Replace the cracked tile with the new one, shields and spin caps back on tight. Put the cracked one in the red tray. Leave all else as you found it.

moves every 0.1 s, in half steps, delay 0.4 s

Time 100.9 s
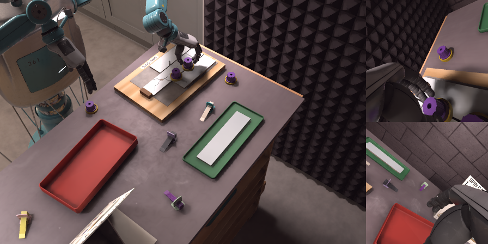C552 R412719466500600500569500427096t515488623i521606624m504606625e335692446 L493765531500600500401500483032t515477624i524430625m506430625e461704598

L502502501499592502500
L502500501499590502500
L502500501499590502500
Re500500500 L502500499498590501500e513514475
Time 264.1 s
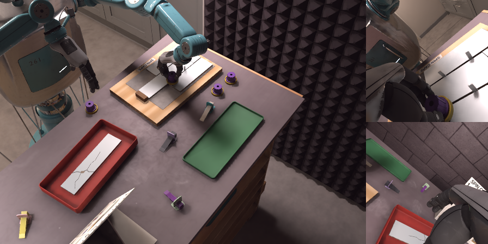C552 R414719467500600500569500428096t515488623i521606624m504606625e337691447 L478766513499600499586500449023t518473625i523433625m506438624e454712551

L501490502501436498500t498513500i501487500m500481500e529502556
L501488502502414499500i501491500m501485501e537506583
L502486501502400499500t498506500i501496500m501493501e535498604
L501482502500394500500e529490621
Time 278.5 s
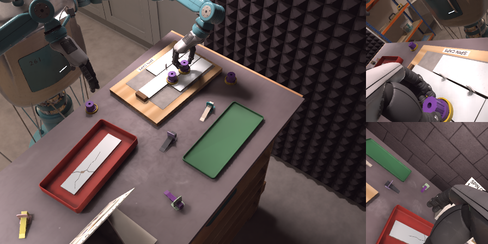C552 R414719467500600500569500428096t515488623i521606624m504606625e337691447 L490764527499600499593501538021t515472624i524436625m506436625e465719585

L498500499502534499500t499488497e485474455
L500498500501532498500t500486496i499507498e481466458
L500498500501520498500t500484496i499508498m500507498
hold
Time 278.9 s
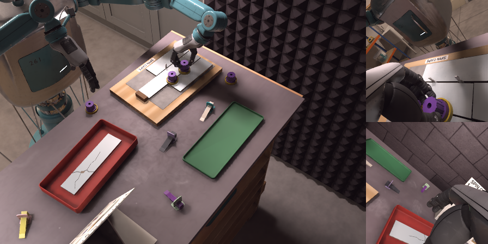C552 R414719467500600500569500428096t515488623i521606624m504606625e337691447 L489764527499600499600501504021t515472624i524436625m506436625e463719571

Lt499489498i499505499m501504499
L500498500500500500500t499490498
Lt499492498i499504499
Lt499494498i499503499m500503499
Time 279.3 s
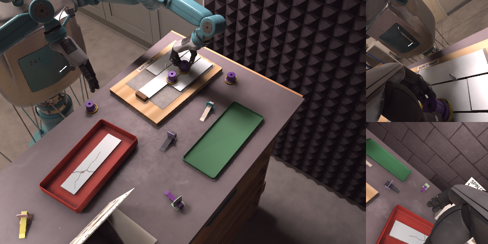C552 R414719467500600500569500428096t515488623i521606624m504606625e337691447 L489764527500600500599500486021t515472624i524436625m506437625e460714563

L500500500500496500500t500498500i500501500m500501500
L500500500500490500500t500501500i500499500m499500500
L500500500500480500500i500499500m500499500
L500500500500464500500t500501500i500498500m500498500
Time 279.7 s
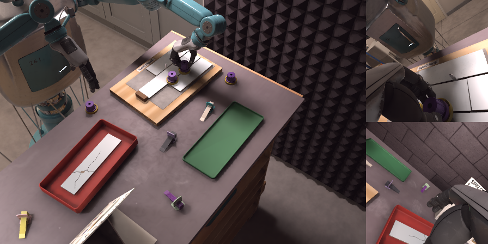C552 R414719467500600500569500428096t515488623i521606624m504606625e337691447 L489764527500600500599500486022t515473624i524436626m507436625e460714563

L502500499500434500500t500502500i500497500m500497500e520504582
L501500502500406500500t500504500i500495500m500495500
L501500504500392500500
L501496502499390498500t501501500
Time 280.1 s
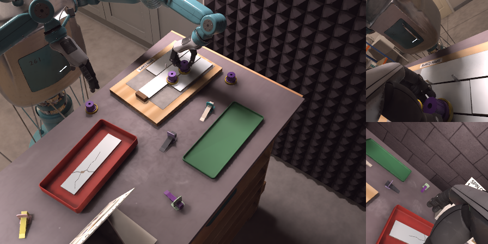C552 R414719467500600500569500428096t515488623i521606624m504606625e337691447 L489764527500600500600500501026t515475625i524434626m507434626e461713567

L500498500499390498500
L500500500498390501500
L500500500496396501500t500499500i500501500
L500500500498404499500
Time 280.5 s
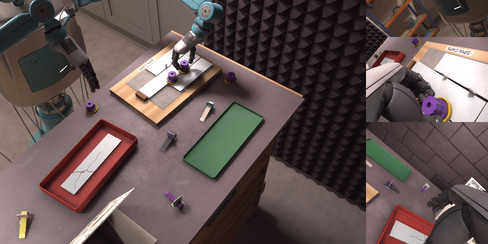C552 R414719467500600500569500428096t515488623i521606624m504606625e337691447 L490764527501600501573499569034t515478625i524429626m507430626e464713593

L498500501498410499500
L498498499498416501500
L499500498498418501500
L500500500500416500500e501508504
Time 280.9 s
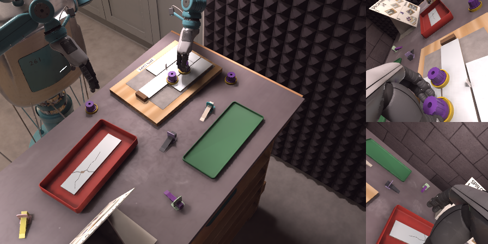C552 R414719467500600500569500428096t515488623i521606624m504606625e337691447 L490764527500600501513499599033t515477625i524430626m507429626e461713610

L500498500500412500500e509518489
L502500501499406498500
L504500499499398498500
L501498498499392498500
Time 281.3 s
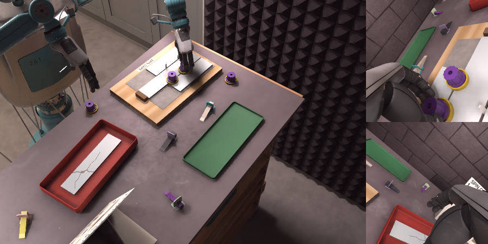C552 R414719467500600500569500428096t515488623i521606624m504606625e337691447 L489764527500600500453500588032t515477625i524430626m507429626e458711617

L499498498500390500500e515466408
L500500500500390500500
L500500500502388499500e502468393
L500500500502388499500
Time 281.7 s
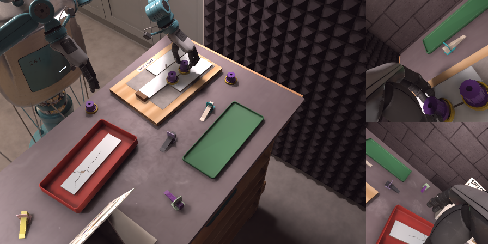C552 R414719467500600500569500428096t515488623i521606624m504606625e337691447 L490764527499600500407500536032t515477625i524430626m507429626e461712611

L500498500502390499500e493490398
L500502500502390501500e487494406
L500502500502390501500e485494413
L498500499502390499500e481502422
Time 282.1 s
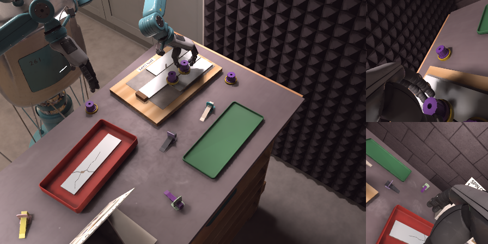C552 R414719467500600500569500428096t515488623i521606624m504606625e337691447 L490764527500600499415500448032t515477625i524430626m507429626e462705586

L498498499502392499500e484514430
L499498498500412500500e486512446
L502500499499454498500
L502498499499488498500
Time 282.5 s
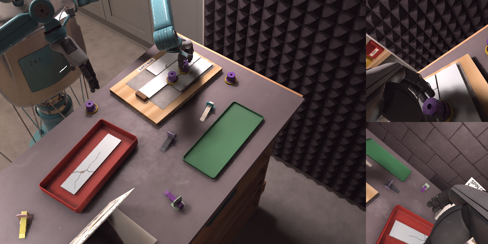C552 R414719467500600500569500428096t515488623i521606624m504606625e337691447 L490764527500600500470500405032t515477625i524430626m507429626e460704572

L500500500
hold
Lt500494500i500506500m500506500
hold
